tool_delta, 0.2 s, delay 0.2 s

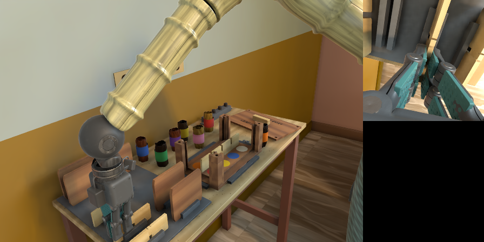R -171 468 490, 0 100 0, 76 0 -65, 5. Camera 507, -2 40 92, 100 6 0

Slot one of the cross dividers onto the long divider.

R503499450500500513495
